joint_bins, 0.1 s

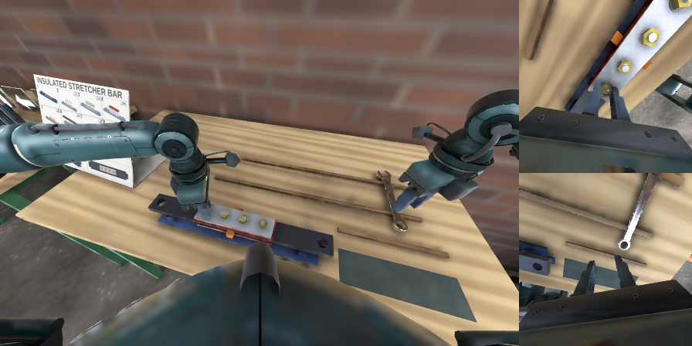R joints 82 82 -73 129 -86 97 -148, 330 -330 127, 0 0 -100, 26 -97 0, 34. L joints 90 44 -92 125 89 -89 0, 352 137 80, -1 1 -100, -99 -15 0, 18. Torso joints 374. Base. Head 0 46. Camera 110 0 453, 70 0 -72, 0 -100 0

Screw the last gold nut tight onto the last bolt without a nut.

128 128 128 128 128 128 128 79 131 126 125 128 129 129 88 0 128 128 128 128 128 128
